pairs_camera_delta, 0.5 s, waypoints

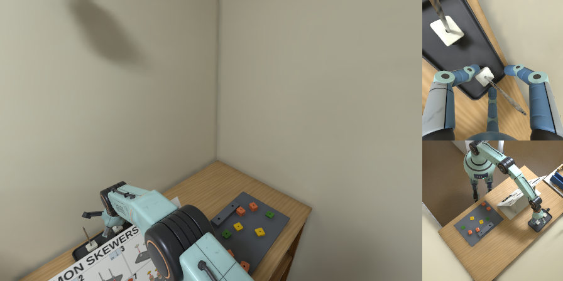R -386 333 784, -36 63 69, 24 -65 72, 51, tips 0 -34 147, 28 16 146, -29 17 147. Base. Camera 738, 0 -88 -47

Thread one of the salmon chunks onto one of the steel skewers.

position x=+8 y=-90 z=-43 rotation rx=+1.0 ry=+1.9 rz=-3.8 grip=+1 thumb thumb_x=+0 thumb_y=+0 thumb_z=+0 index index_x=+1 index_y=+1 index_z=+1 middle middle_x=-1 middle_y=+0 middle_z=+0
